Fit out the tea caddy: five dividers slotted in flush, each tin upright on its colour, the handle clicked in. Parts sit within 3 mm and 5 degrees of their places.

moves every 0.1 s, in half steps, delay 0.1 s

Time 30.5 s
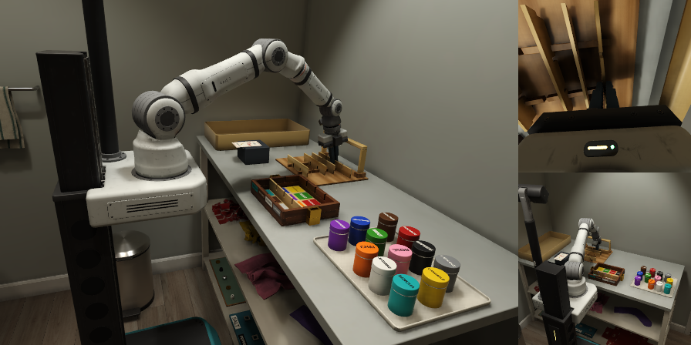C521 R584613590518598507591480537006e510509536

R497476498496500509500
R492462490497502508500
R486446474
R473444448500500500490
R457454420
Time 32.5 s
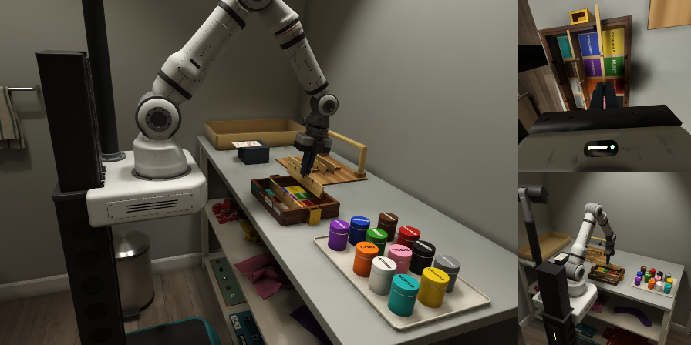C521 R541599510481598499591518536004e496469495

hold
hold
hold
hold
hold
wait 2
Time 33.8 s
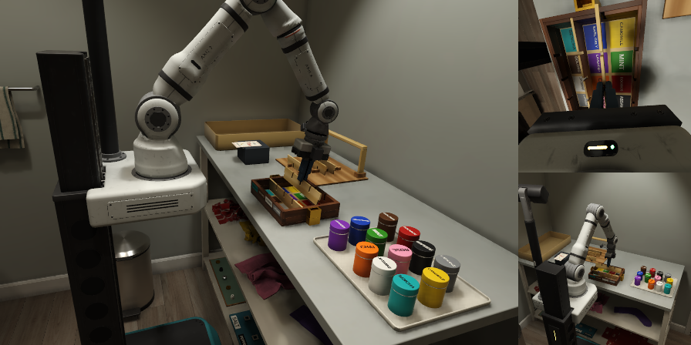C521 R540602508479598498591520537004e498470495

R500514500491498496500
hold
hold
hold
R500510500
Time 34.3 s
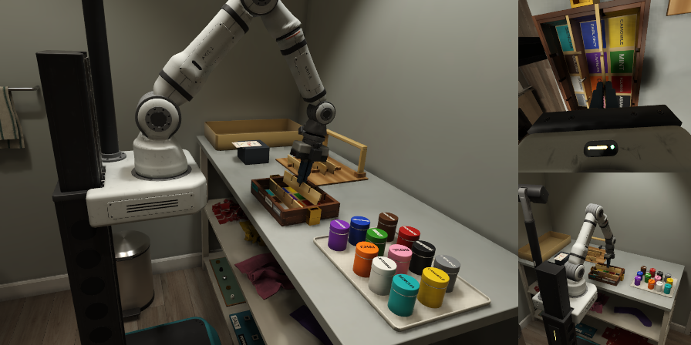C521 R540604508482598493591520537004e499471497

R500518500
R500520500
R500512500
R502514501
R503514502
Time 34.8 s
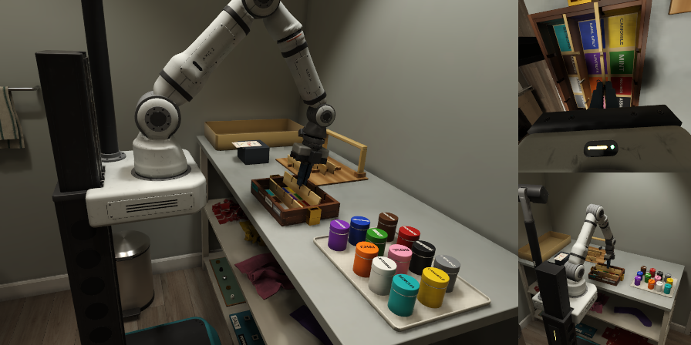C521 R540606508481598493591520537004e500473498

R505514503
R507514504
R505514503
R505510503
R505506503502500497500
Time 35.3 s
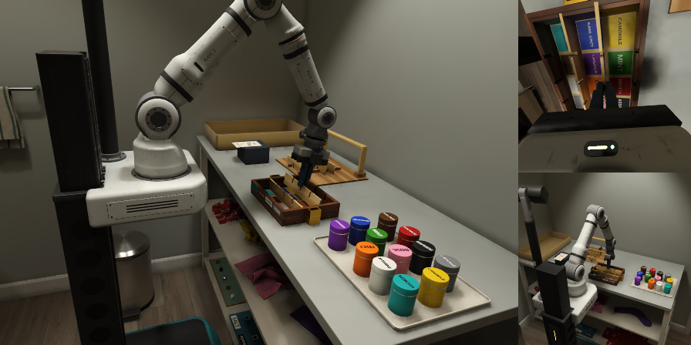C521 R541608508481598492591521537004e501474498

R505506503504500493500
R503506502505500489500
R501506503507500486500
R501504503505500489500
R502502501
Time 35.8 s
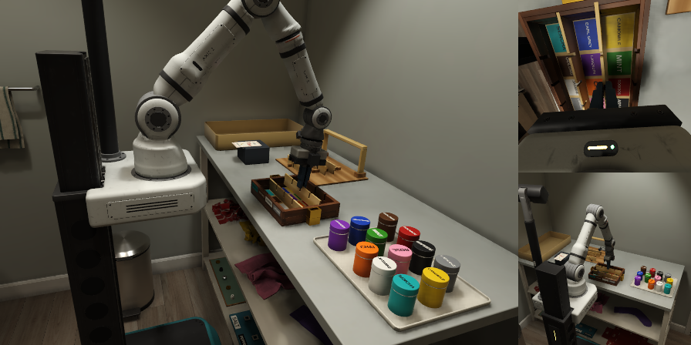C521 R541608508488599495592513537004e500472497

hold
hold
R500506500505500486500
R499512502510500475500
R497514501508500481500
R497516501
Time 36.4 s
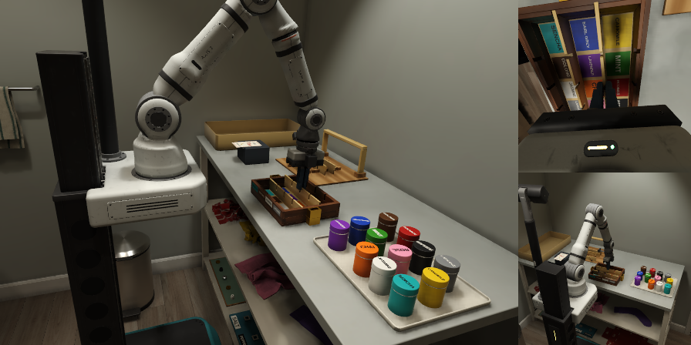C521 R541610508497600498593503538004e498470497

R500516500
R500510500
R499510502
R499510502500500500500
hold
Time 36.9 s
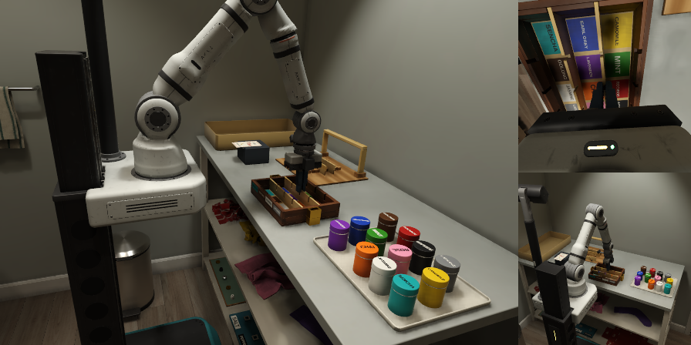C521 R540612508500600500593500537004e498471497

hold
R499510502500500500514
hold
hold
hold
hold
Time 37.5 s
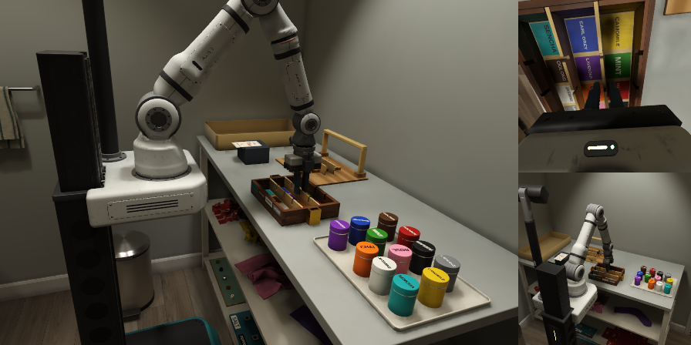C521 R540613508500600500593500537018e499472497

hold
hold
hold
R502476501
R502452508
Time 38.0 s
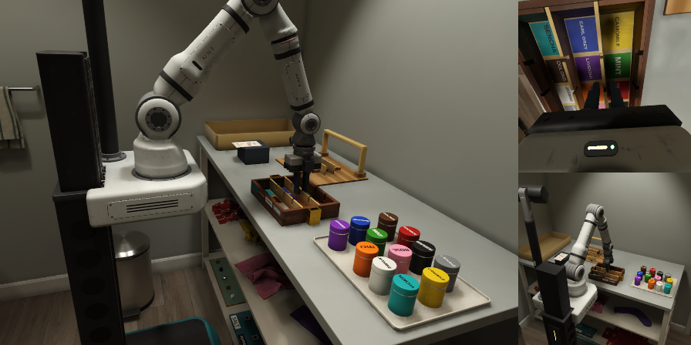C521 R540613508500600500593500537018e499471497

R504438541
R506442577
R510460603
R510478613
R511490616
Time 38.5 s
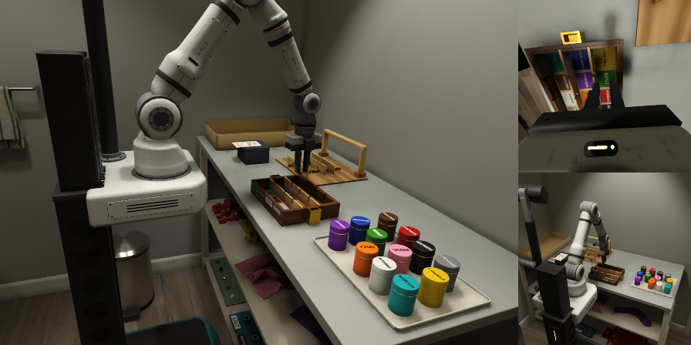C521 R542599528500600499593500538018e490467505

R513496617
R513500617
R511502616
R511502616
R511504616
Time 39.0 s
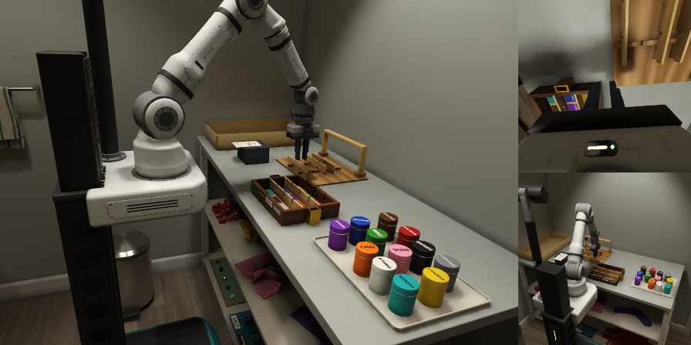C521 R544599555500600499593500537018e491472517

R511514606
R509524590
R506528559
R503526531
R502516508
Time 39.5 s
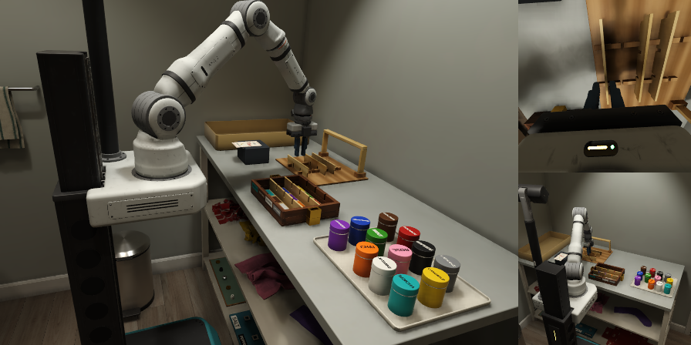C521 R546604578500600499593500537018e494483531

hold
hold
hold
hold
R498514503502502501500
R498530506
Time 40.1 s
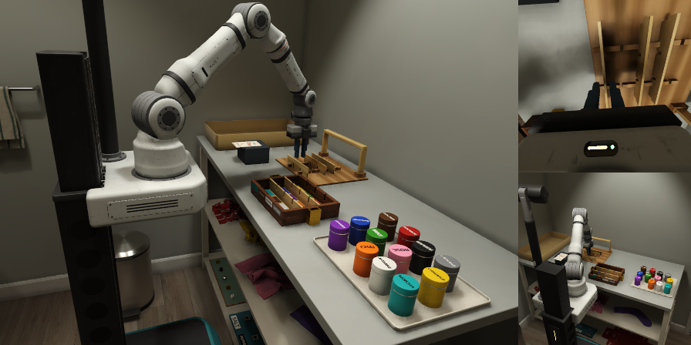C521 R547605578500600500593500537018e494485532

R499544509
R498546506
R498536503
R499520502
R500506500
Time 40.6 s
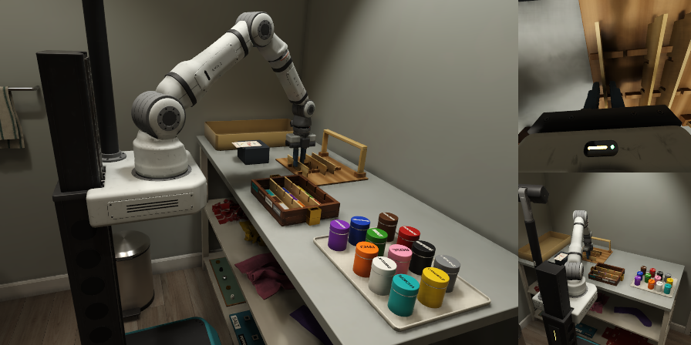C521 R546615580500600500593500537018e497491535

hold
R500498500500500500482
hold
R500500500
hold
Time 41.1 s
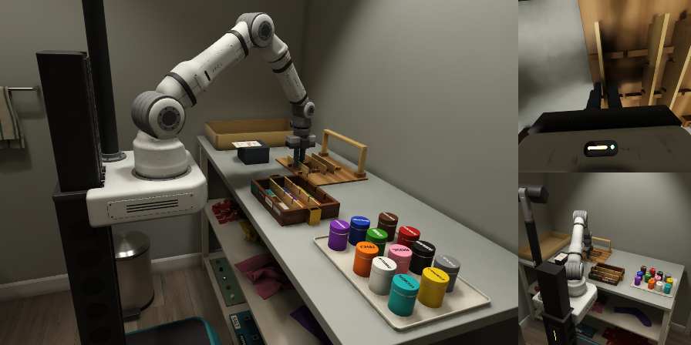C521 R546616580500600500593500537008e498491535

hold
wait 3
R500486500
R500468500500502500500
R499440497503514499500
R498416492506526499500
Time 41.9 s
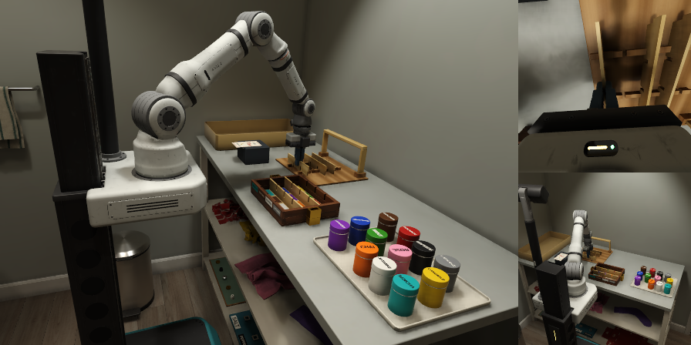C521 R546613580499600500593501537004e497490535

R499396480504534501500
R495392468504538501500
R494398452504540501500
R490406436506540502500
R491420417505540503500
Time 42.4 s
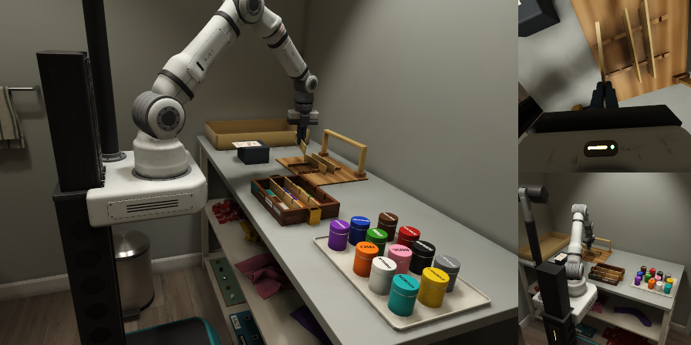C521 R545588574501600505600499508004e488473523

R489434406505540503500
R489450398505540503500
R486462392505540503500
R487476387505540503500
R486486385505538503500
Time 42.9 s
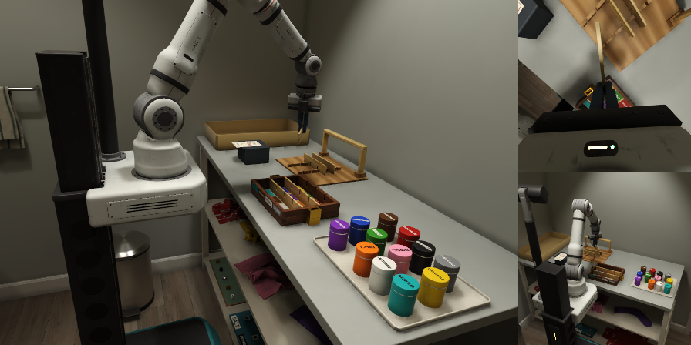C521 R543572549501599510596502472004e477459504

R486494385504538505500
R486500385504540505500
R487512387504540505500
R486522389506538506500
R488538393506538506500
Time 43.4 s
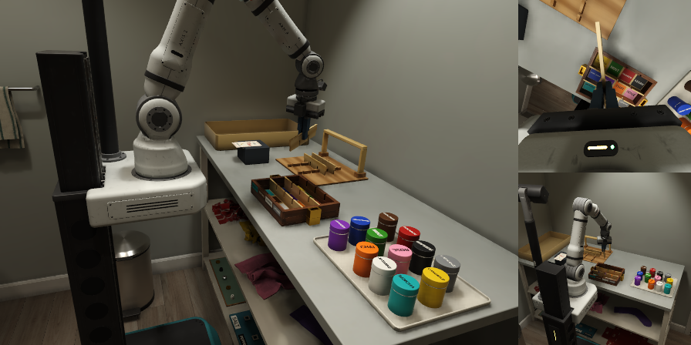C521 R540571519501599515580508440004e470454490

R489552401506540506500
R491574417506540506500
R491588434504538508500
R494594455503536507500
R496590473504532505500
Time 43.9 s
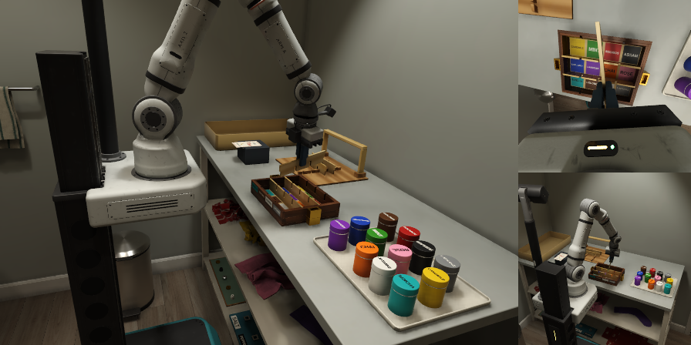C521 R537587496501598520553516417004e478457481

R496568488502524504500
R499544494501514503500
R500520500502506501500
hold
hold
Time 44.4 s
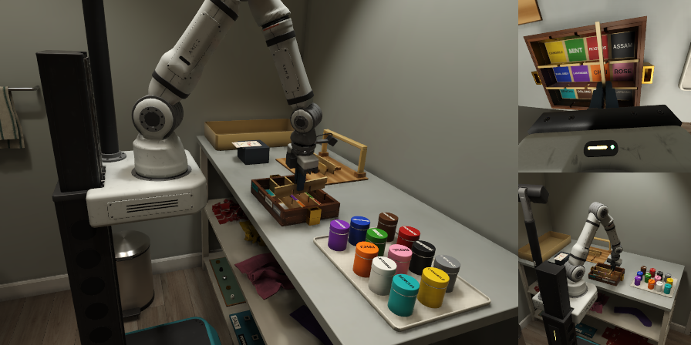C521 R537603492502598522537520409004e491464479

hold
hold
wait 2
R501508498
R501514498
R498512496
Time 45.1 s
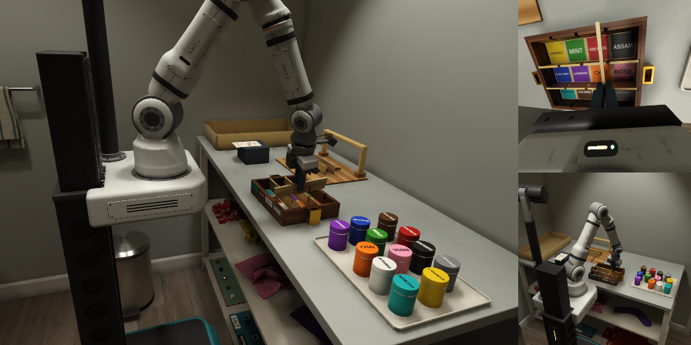C521 R537603492502597522537520409004e491464479

R495504497
R496504499499498504500
R497508501496498509500
R500512500495498514500
R500512500495496514500
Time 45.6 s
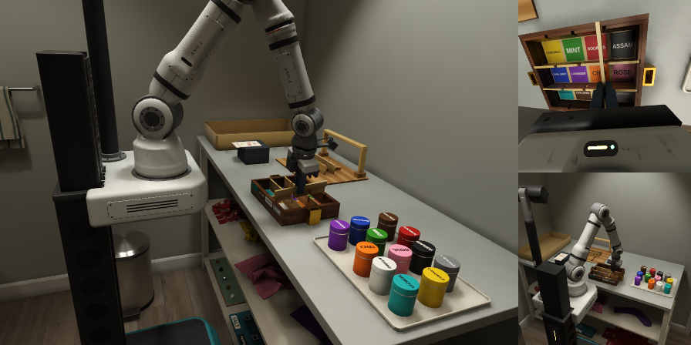C521 R537605492499598522537520409004e494466479

R500508500
hold
hold
hold
R500510500499500502500
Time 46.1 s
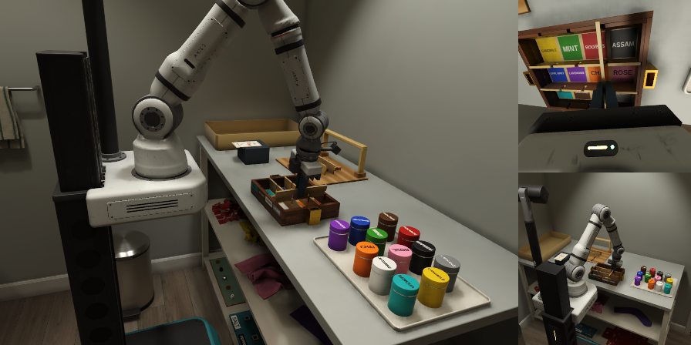C521 R537607492493598520537521409004e496468480

R500518500
R500520500
R500514500
R501506498
R502506497
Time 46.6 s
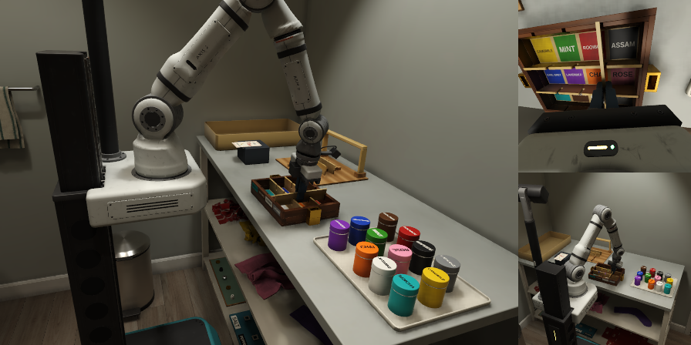C521 R537610492492598519537521409004e499470480

R503506495
R504506493
R503506495
R503502495
R502502494497500498500
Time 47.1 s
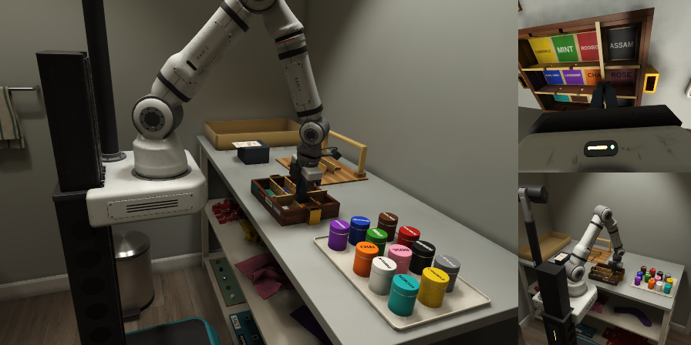C521 R538611491492598519537521409004e500471479

R502502494495500497500
R501502496489500495500
R501504498487500494500
R501502498489500495500
hold
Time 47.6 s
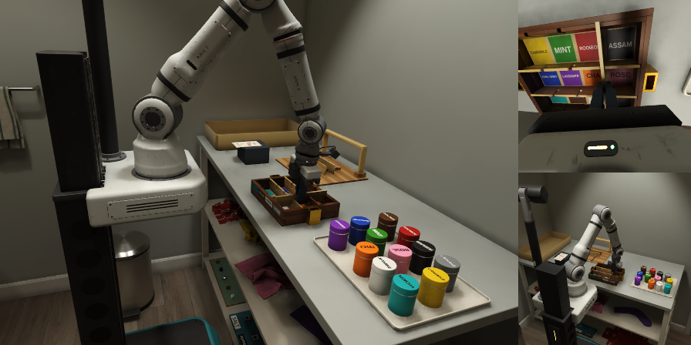C521 R537611491495599514537515408004e499470481

hold
hold
R500506500488500497500
R500512500477500492500
R501516503
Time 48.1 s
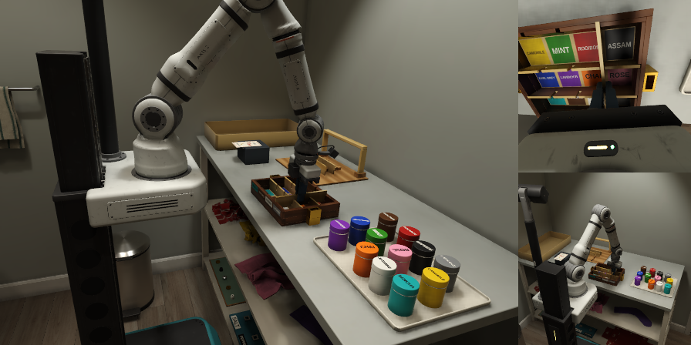C521 R537612491496600509537509408004e499470483

R501516503493500496500
R499514502
R499510502
hold
hold
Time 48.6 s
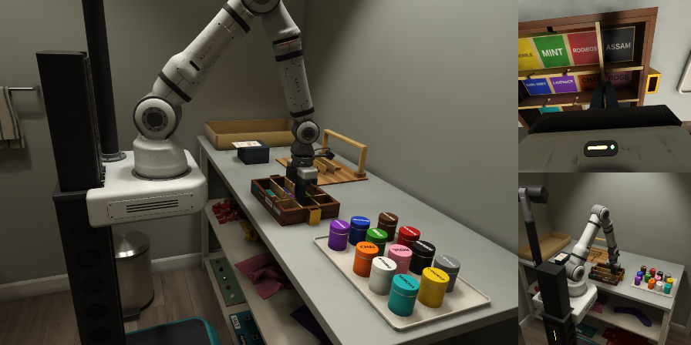C521 R538616491500600500537500407004e501471487

R499502502502500501514
hold
hold
hold
hold
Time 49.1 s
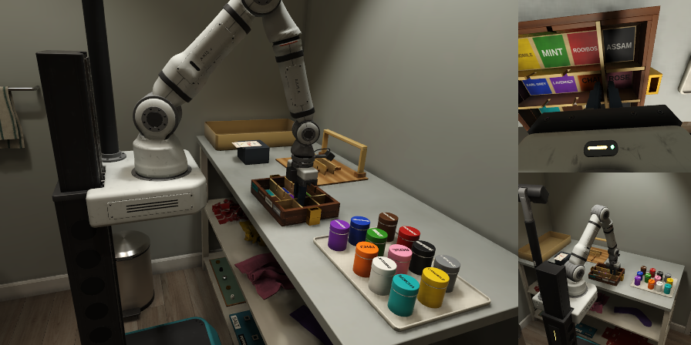C521 R538616491499600501537501407018e501472487

hold
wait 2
R501476498500492500500
R501446498500482500500
R498414499498470499500
R499396504498462499500
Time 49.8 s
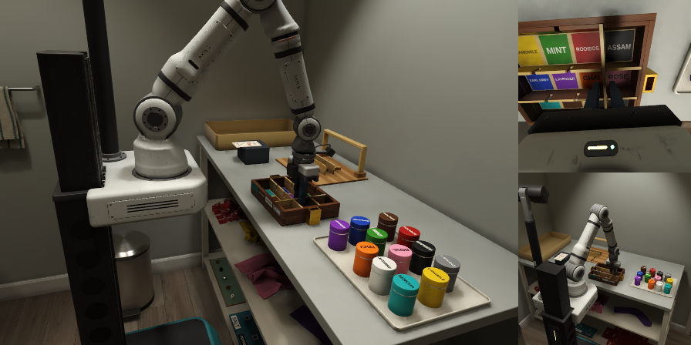C521 R538611491500600501543501410018e497468486

R508398527500460500500
R517414553500460500500
R526444583500460500500
R532470603500460500500
R533490612502460501500
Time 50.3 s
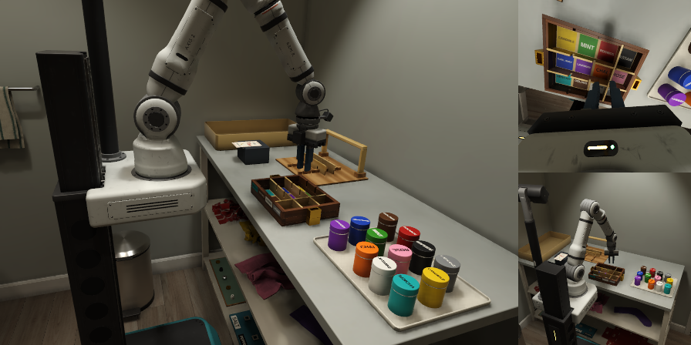C521 R541588501501600500571500430018e481458489

R535498613502458501500
R535500613500460500500
R535500613500460500500
R534502614500460500500
R535502613501460498500
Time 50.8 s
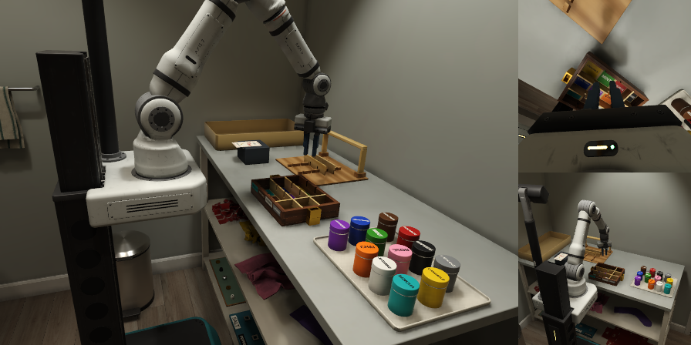C521 R549586530500600500592500460018e487464503

R535504613501460498500
R535506613502460501500
R535512613502460501500
R536518611501460498500
R533528609501458498500
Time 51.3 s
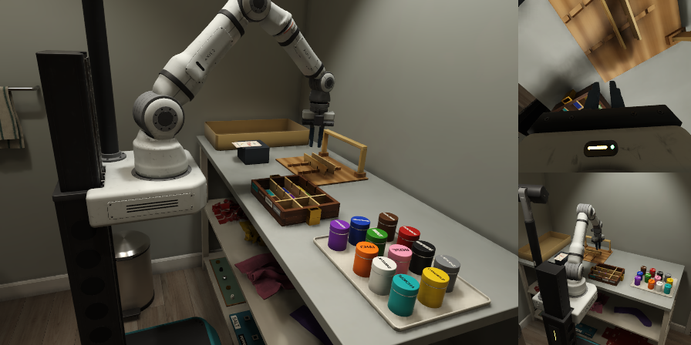C521 R558588560499600500600501496018e494476518

R530540602500460500500
R527558586500462500500
R521568562501466498500
R511558534503476499500
R504540512503484499500
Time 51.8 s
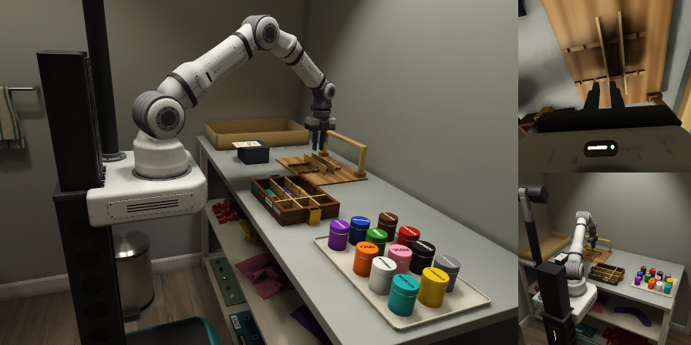C521 R565600584500600499595501530018e502494533

R501520503
hold
hold
hold
hold
R498512503
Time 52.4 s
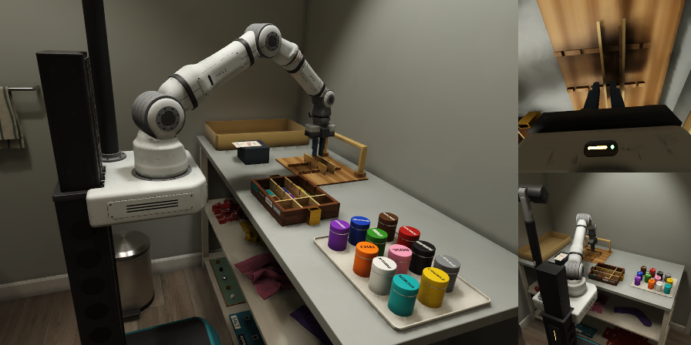C521 R565605586500600500593500537018e504498535

R496528507
R494544508
R498546506
R499536502
R500518500
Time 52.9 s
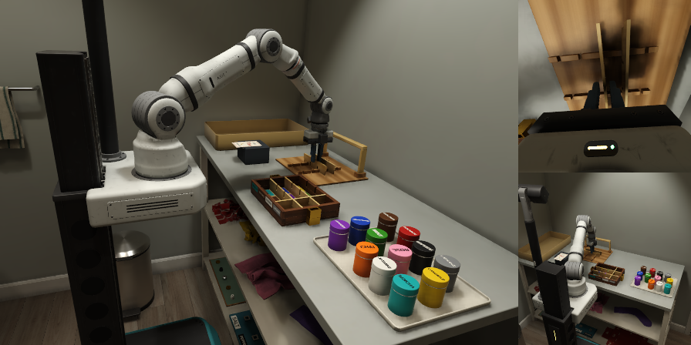C521 R564613587500600500593500537018e505503537

R500506500
R500502500
R500500500
R500498500500500500482
R500498500
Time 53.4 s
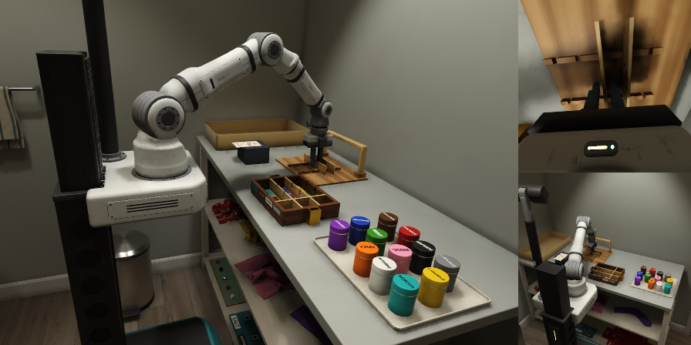C521 R565616587500600500593500537018e506504538

hold
hold
hold
hold
hold
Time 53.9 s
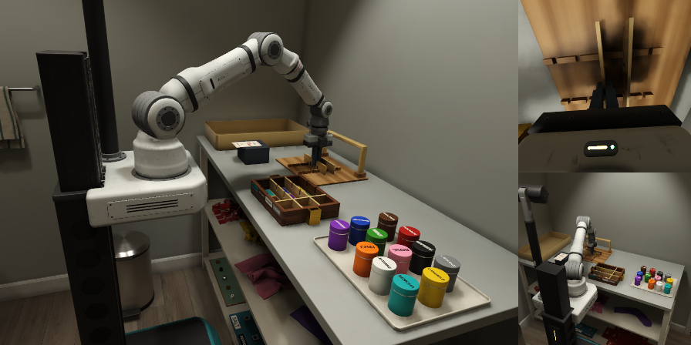C521 R565616587500600500593500537004e506504538

hold
R500486500
R498468499500502500500
R497438498502514501500
R497416493503526499500
R494398484504534501500
R487392469504538501500
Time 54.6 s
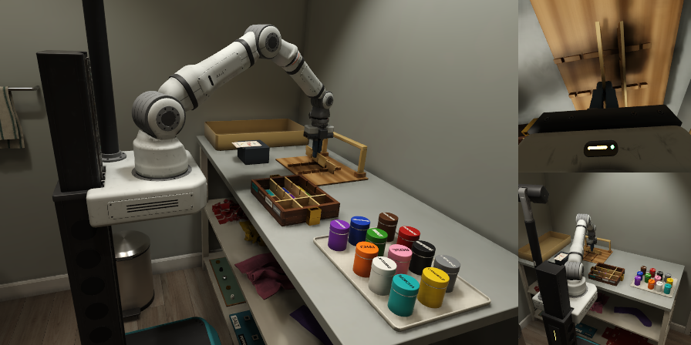C521 R564605587500600501596500528004e503497535

R481396453506540502500
R474404439506540502500
R469420424506540502500
R464434413505540503500
R459450403505540503500
